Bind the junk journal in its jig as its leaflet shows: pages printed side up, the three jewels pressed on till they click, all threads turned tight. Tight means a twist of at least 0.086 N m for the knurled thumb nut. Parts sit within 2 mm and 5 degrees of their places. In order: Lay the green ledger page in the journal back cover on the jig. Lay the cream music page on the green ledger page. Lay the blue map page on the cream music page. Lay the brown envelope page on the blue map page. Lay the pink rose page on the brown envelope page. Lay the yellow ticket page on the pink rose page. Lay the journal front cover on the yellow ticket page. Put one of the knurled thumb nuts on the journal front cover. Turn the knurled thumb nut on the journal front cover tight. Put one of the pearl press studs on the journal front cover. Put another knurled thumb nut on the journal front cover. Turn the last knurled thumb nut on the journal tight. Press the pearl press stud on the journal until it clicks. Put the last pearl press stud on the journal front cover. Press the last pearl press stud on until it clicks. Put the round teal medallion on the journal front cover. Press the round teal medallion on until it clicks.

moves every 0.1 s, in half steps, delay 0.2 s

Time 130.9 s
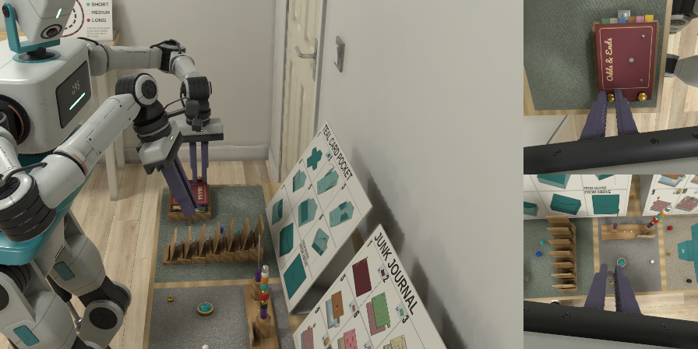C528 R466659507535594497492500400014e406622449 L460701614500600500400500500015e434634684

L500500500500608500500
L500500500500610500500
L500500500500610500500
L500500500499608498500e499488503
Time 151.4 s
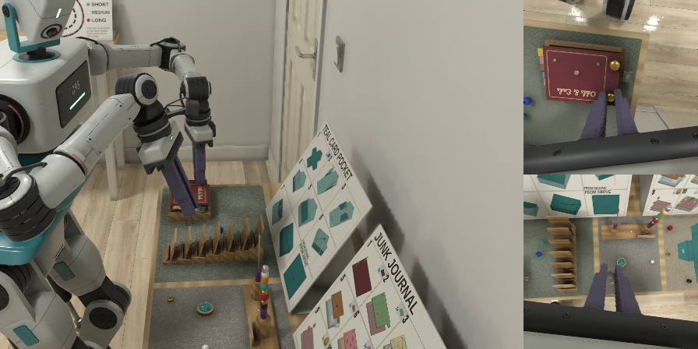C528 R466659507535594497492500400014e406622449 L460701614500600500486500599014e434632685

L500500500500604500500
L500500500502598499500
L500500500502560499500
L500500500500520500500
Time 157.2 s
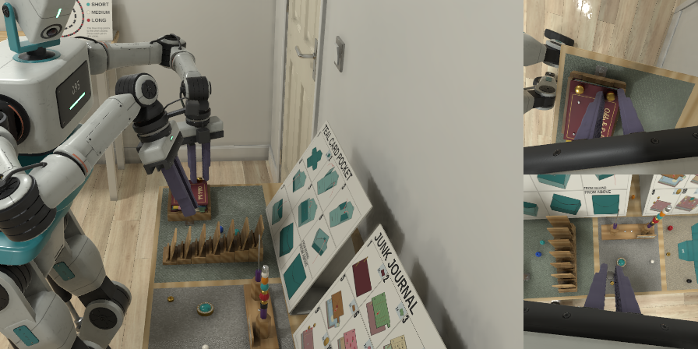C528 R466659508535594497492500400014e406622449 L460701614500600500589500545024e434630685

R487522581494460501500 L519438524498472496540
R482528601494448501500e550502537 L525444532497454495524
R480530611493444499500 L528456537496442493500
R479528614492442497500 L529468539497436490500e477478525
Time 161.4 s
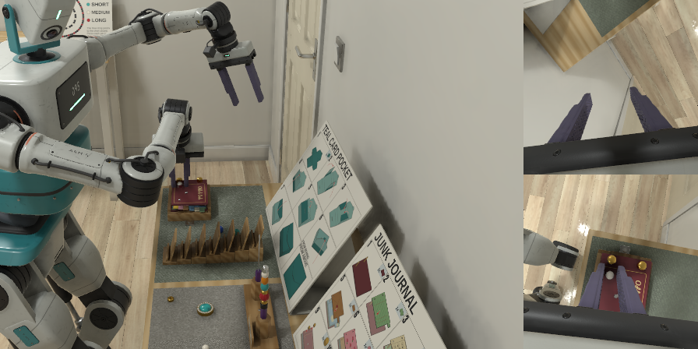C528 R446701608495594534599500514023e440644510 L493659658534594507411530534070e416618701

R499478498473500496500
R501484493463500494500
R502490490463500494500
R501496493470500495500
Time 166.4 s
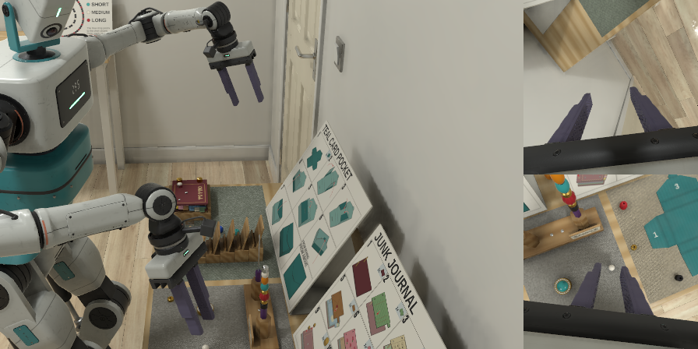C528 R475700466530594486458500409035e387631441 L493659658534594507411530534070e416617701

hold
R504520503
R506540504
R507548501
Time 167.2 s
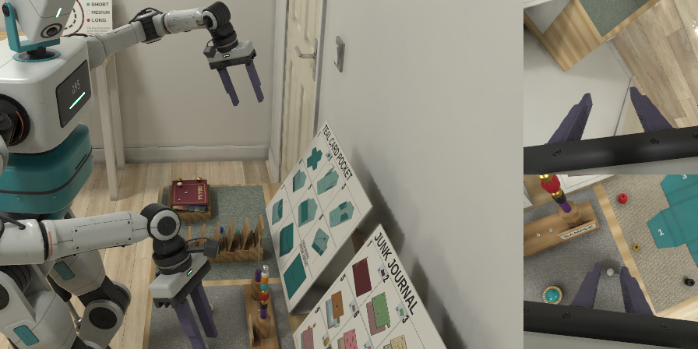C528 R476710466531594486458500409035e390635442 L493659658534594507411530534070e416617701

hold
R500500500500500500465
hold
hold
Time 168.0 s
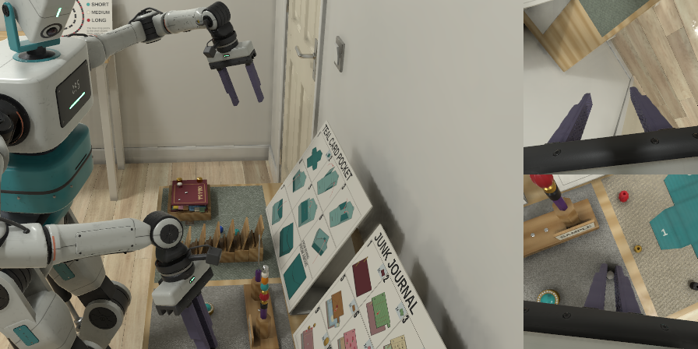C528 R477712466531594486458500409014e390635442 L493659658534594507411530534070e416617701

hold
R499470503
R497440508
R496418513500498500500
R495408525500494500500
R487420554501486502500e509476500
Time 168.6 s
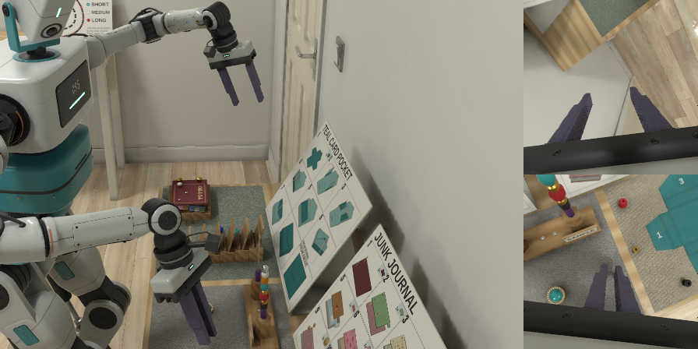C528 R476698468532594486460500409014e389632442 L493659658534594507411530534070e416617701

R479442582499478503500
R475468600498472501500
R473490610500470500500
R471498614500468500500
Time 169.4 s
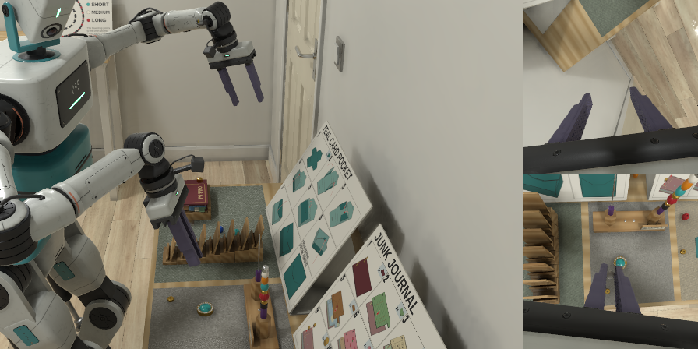C528 R466687513535594499501498400014e403631448 L493659658534594507411530534070e416617701

R471498616501466502500
R471498616503468501500
R470498617503468501500e565506566
R470498617503466501500e562500569
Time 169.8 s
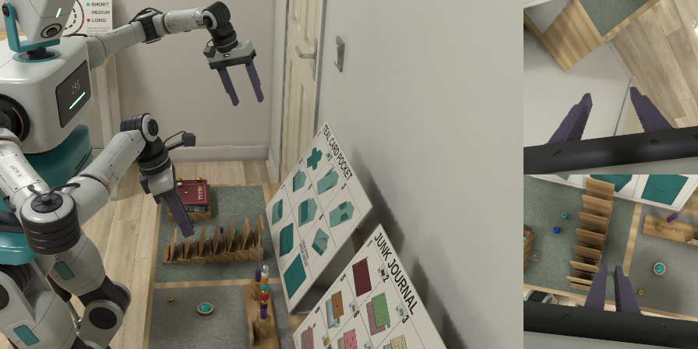C528 R460686536534594507523499403014e418634459 L493659658534594507411530534070e416617701

R469498615503466501500
R469496615502468499500
R469496615500468500500
R469500610501468502500
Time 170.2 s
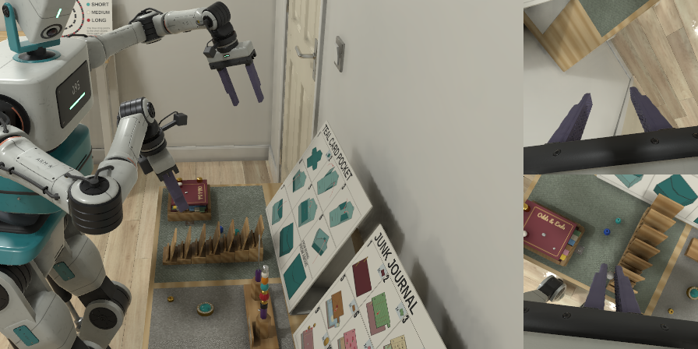C528 R453686562531594515547499412014e432634477 L493659658534594507411530534070e416617701

R471504602503472501500
R477512579502480499500
R485520555502486499500
R494514528
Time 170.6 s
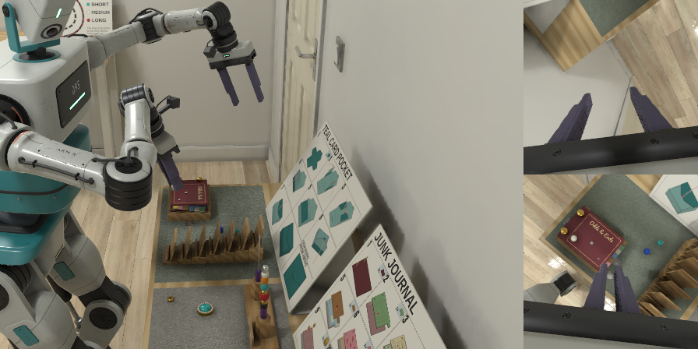C528 R447687583526594521564499423014e440635496 L493659658534594507411530534070e416617701

hold
R499502498
hold
R500500500
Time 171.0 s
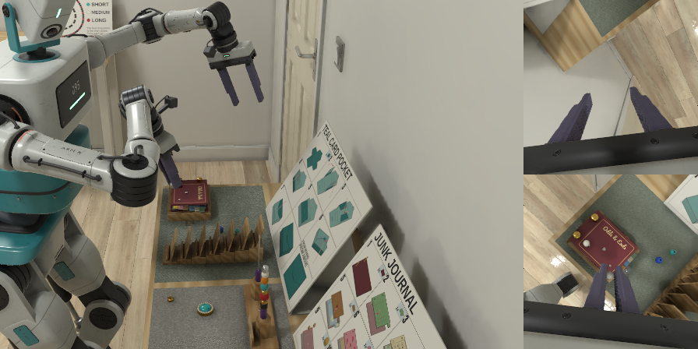C528 R447689587526594523566500425014e440636498 L493659657534594507411530534070e416617701

hold
R507512505
R516534514
R517546516
R513544512
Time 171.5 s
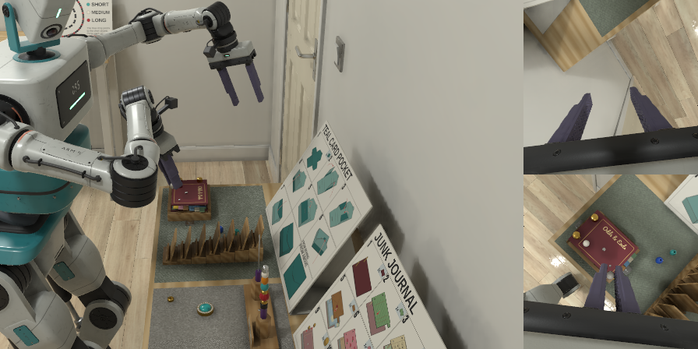C528 R448691588526594522566500425014e440638499 L493659658534594507411530534070e416617701

R505534506
R503522501
R502512499
R500506500
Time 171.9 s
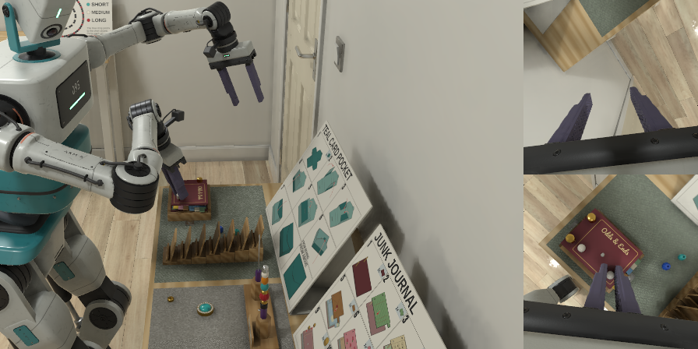C528 R450700590526594522566500425014e439642500 L493659658534594507411530534070e416617701

hold
hold
R500504500500500500510
R500504500500500500509
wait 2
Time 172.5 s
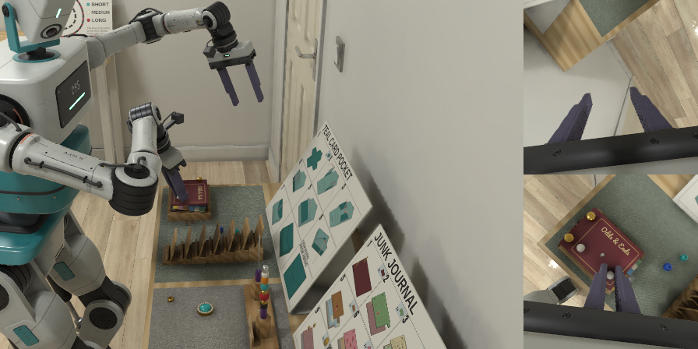C528 R450700590526594523566500425014e439642500 L493659657534594507411530534070e416617701

hold
hold
R500496500496500505500
R500484500488500513500
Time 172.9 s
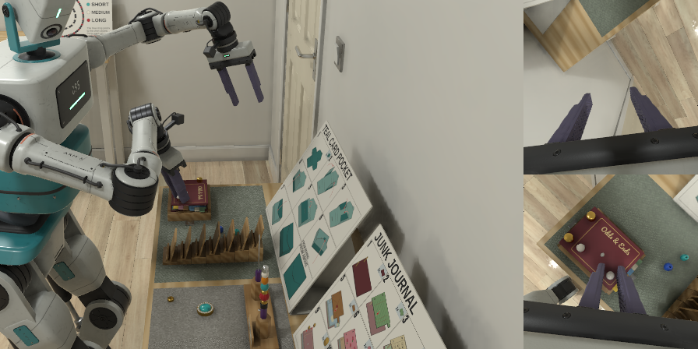C528 R450701590526594523566500425023e439642500 L493659658534594507411530534070e416617701

R500478500481500521500
R495484496476500528500
R492490493476500528500
R491496496481498521500
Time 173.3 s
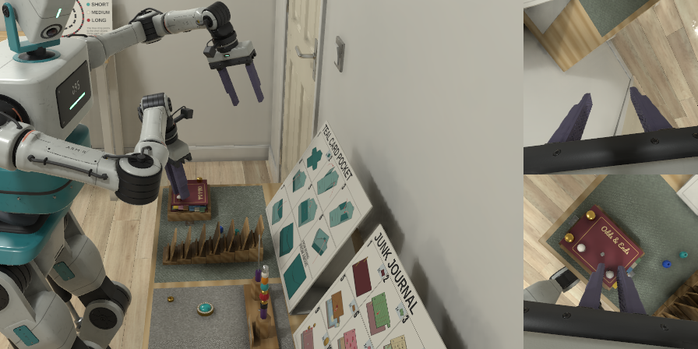C528 R449697589509599508566500425023e441638508 L493659658534594507411530534070e416617701

R494498496488500513477
R499500498494500505500
R500500500
hold
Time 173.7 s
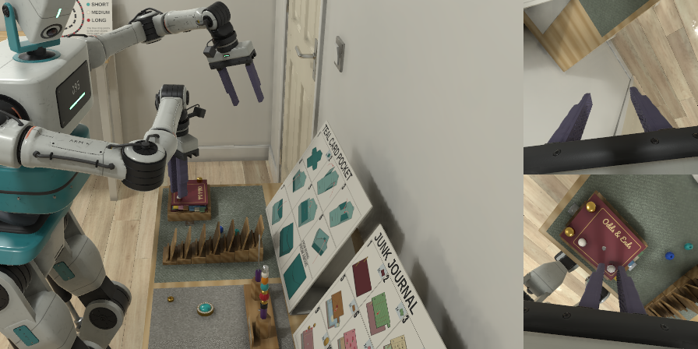C528 R448697589500600500566500425023e442636514 L493659658534594507411530534070e416617701

R500500500
hold
R500504500
R500510500
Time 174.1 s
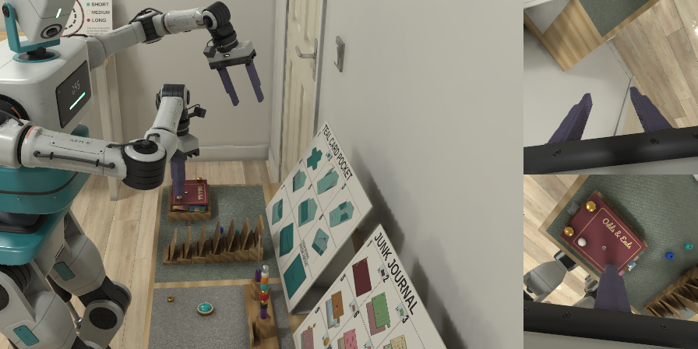C528 R448697589500600500567500425000e442636514 L493659658534594507411530534070e416617701

R500516500
R502516499
R499520498
R499526498
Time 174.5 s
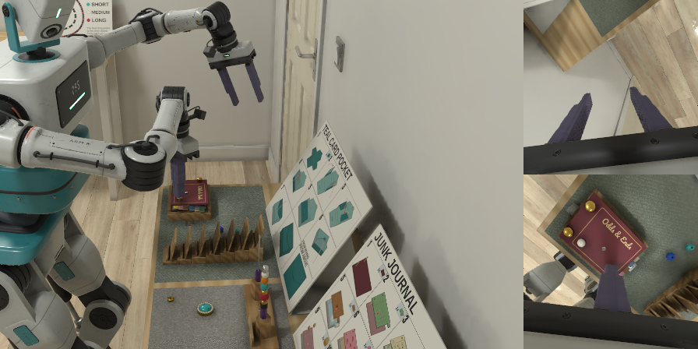C528 R449698589501600500567500425000e442637514 L493659657534594507411530534070e416617701

R499526498
hold
hold
R500500496
R501470493
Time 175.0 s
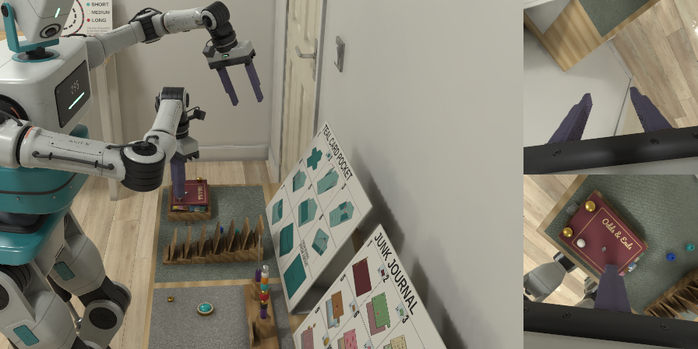C528 R449698589501600500567500425000e442637514 L493659657534594507411530534070e416617701

R504432487502504499500
R506412477503506496540
R514428457506510490540
R524456436511516483540
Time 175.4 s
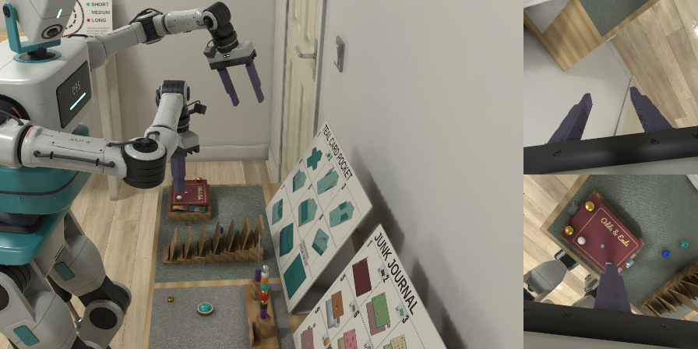C528 R449689586501600501565500424000e443631511 L493659658534594507411530534070e416617701

R526486424512522480540
R526506419512524480540
R527516417512524480524
R528518409511524481500
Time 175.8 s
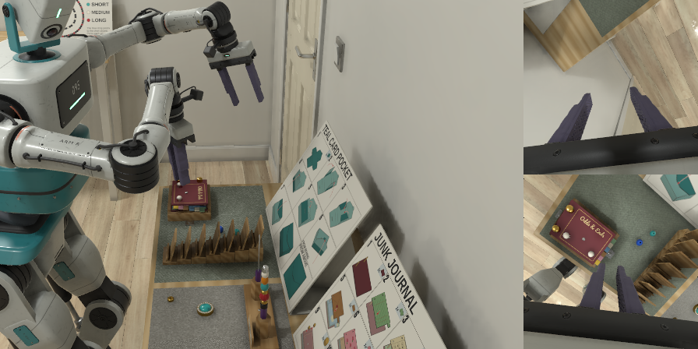C528 R454681572515599508554499416043e439630490 L493659657534594507411530534070e416617701

R528520400506528486500
R528522396504530491500
R529522393502530495500
R528522392501530497500
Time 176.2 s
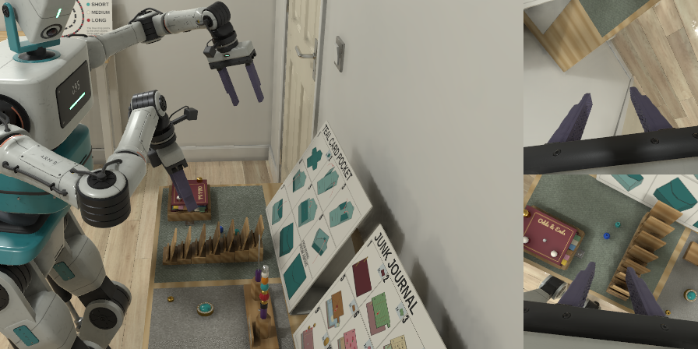C528 R460685551530595511536499407056e426634468 L493659657534594507411530534070e416617701

R526522392500530500500
R526522392498532501500
R526522392498532501500
R524524393498530501500e446490460
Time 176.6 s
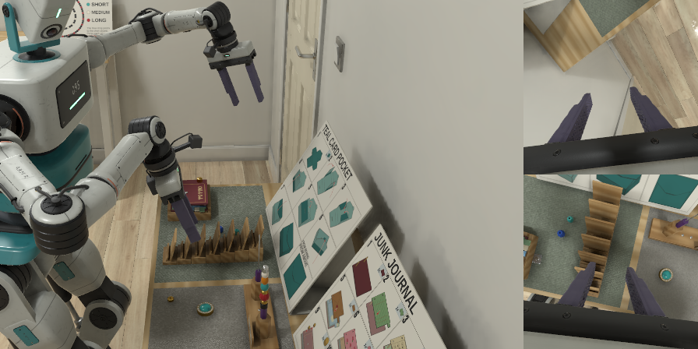C528 R466690527533594504513500401056e412635454 L493659658534594507411530534070e416617701

R522524399501528502500
R522524406501526502500
R516530429498518501500
R511530456499510498500
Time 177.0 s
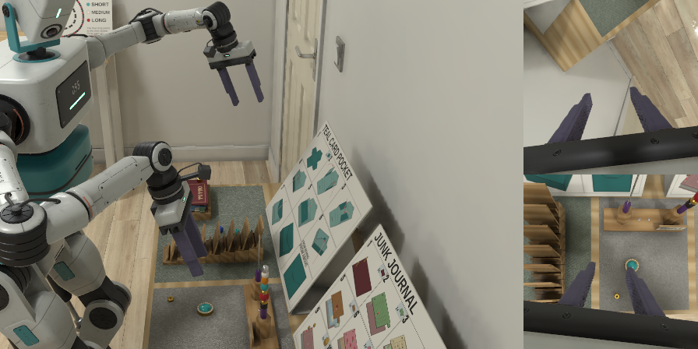C528 R471695504532595497490500400056e401634447 L493659658534594507411530534070e416617701

R504520478
R501506493500502500500
hold
R501500502
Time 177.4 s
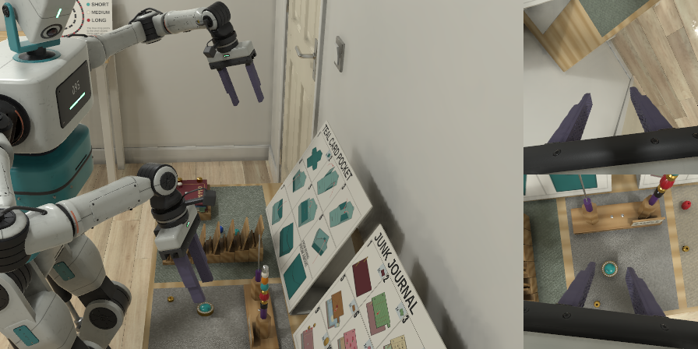C528 R472700495532595495483500401056e398634445 L493659658534594507411530534070e416617701

hold
hold
R501522502
R504542503
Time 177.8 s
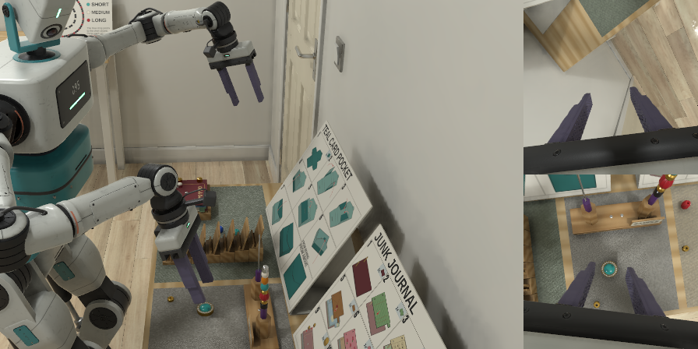C528 R473701495532595495483500401056e398634445 L493659658534594507411530534070e416617701

R507548501
R511542499
R508532498
R506520499
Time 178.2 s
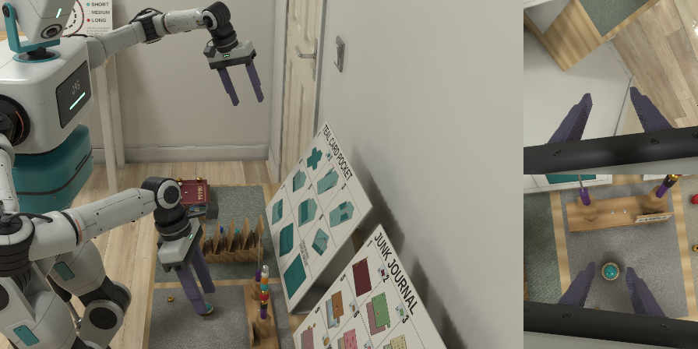C528 R474710495531595495483500401056e399638447 L493659658534594507411530534070e416617701

R502510499
R500502500
hold
R500500500500500500460
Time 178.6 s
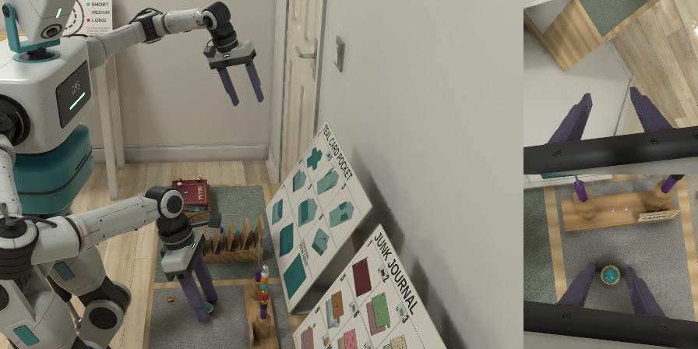C528 R475712495531595495483500401056e399639447 L493659658534594507411530534070e416617701

R500500500500500500460
R500500500500500500460
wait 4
R500500500500500500463
hold
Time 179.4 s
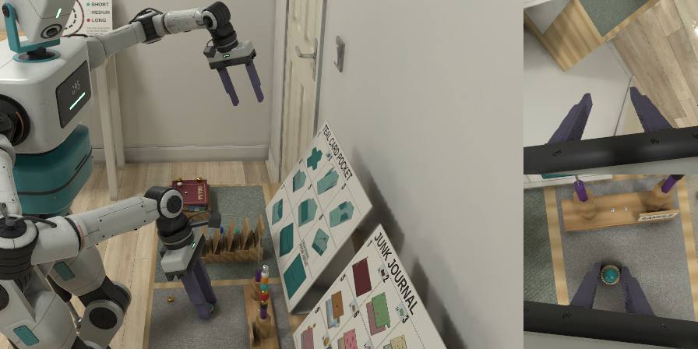C528 R475712495531595495483500401034e399639447 L493659658534594507411530534070e416617701

hold
R499470503
R499436507500498500500
R497414515498496501500
R493406526498490501500e518466504
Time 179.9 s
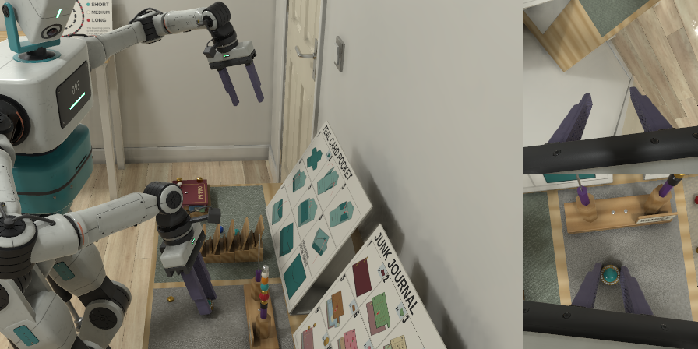C528 R475706496532595495484501401034e399637447 L493659658534594507411530534070e416617701

R489416553496476500500
R484438582495464498500
R478462603493454499500
R475480614493446499500
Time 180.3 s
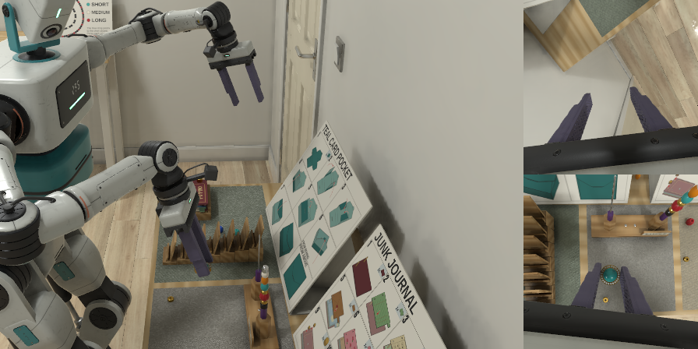C528 R472688507533594498501497400034e405632449 L493659658534594507411530534070e416617701

R475488618492444497500
R473490619492444497500e563494553
R473490619493442499500
R473488619495442498500
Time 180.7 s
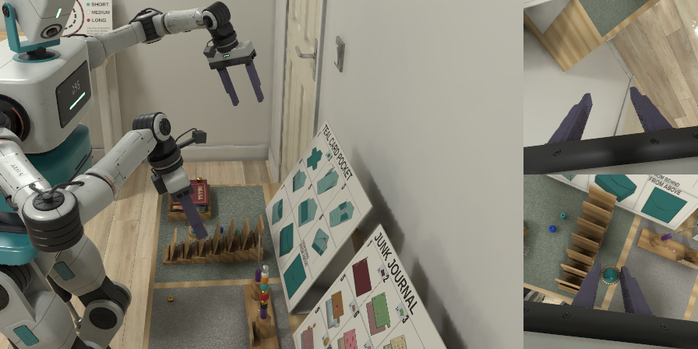C528 R467684533534594505542490410034e419631459 L493659658534594507411530534070e416617701

R471488618498442501500
R469488619499442503500
R470488621504440507500
R467490620505438511500
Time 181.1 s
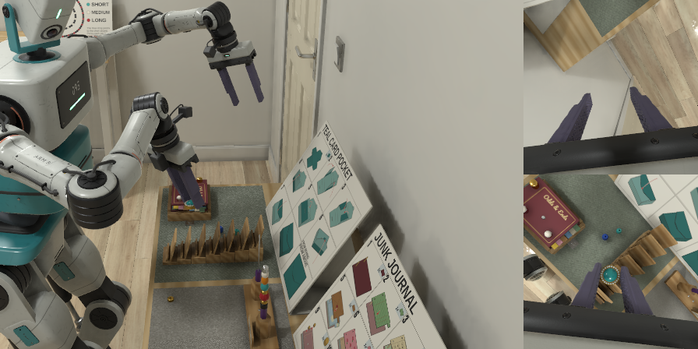C528 R460681563527595518581488442034e432630475 L493659658534594507411530534070e416617701

R467490616508440512500
R468494608508446512500
R476506584506460508500
R483516556505476504500
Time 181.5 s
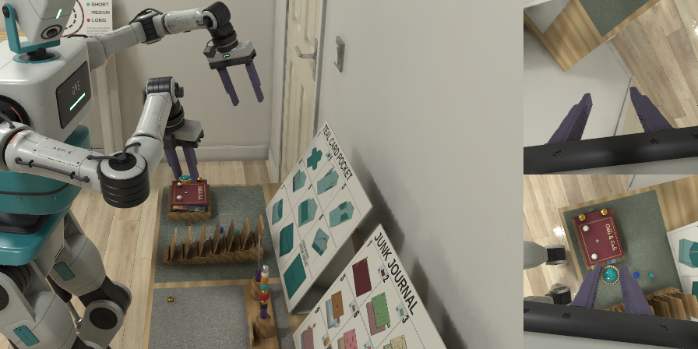C528 R453680586509595529597497478034e440631493 L493659658534594507411530534070e416617701

R493514526504488503500
R499506507
hold
hold
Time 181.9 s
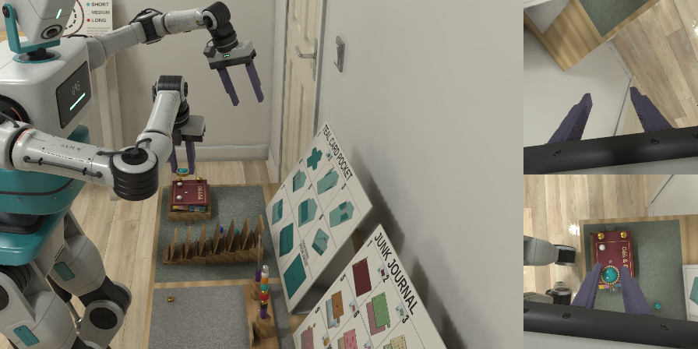C528 R451682594503595532599500490034e441633499 L493659658534594507411530534070e416617701

R502522508
R503546519
R503560528
R503562528
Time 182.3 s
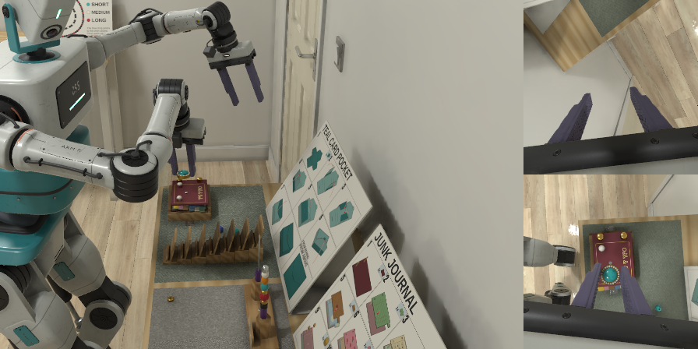C528 R452689596503595532599500489034e441636500 L493659658534594507411530534070e416617701

R503552519
R502538508
R501526502
R500516500
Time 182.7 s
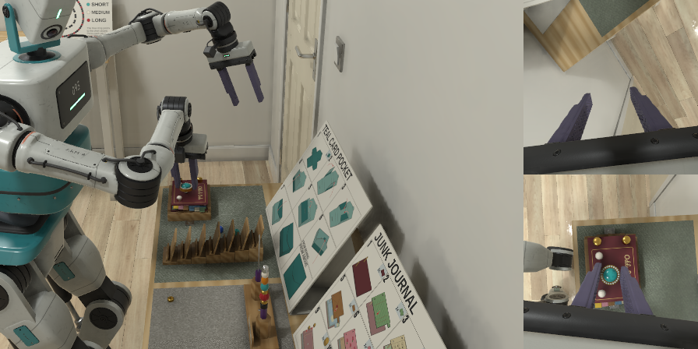C528 R452699600503595532599500489034e440641504 L493659658534594507411530534070e416617701

hold
hold
R500506500500500500510
hold
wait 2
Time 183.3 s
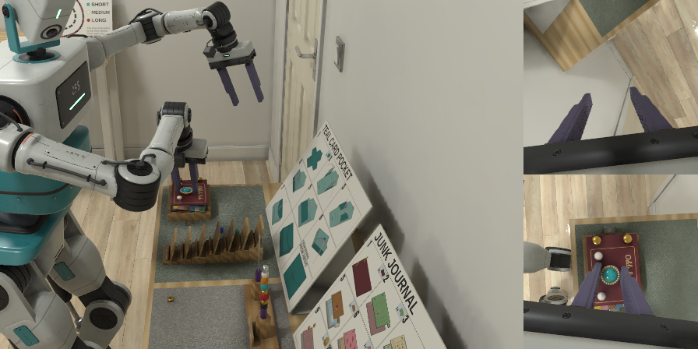C528 R452700600504595532599500489034e440642504 L493659657534594507411530534070e416617701

R500504500
hold
R500500500498500501500
R500490500489500501500
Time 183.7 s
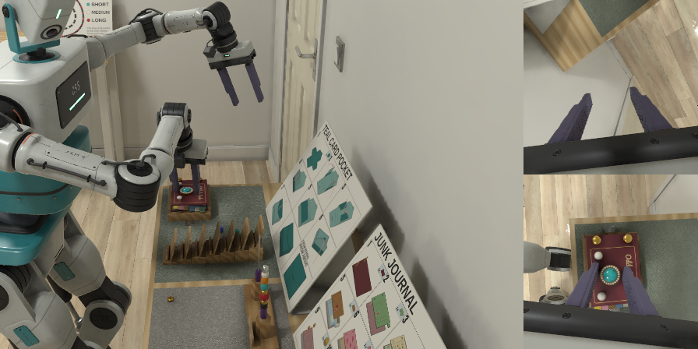C528 R452701600504595532599500489044e440642504 L493659658534594507411530534070e416617701

R500478500479500502500
R498478496470500502500
R498486492466500504500
R500494491471500504500
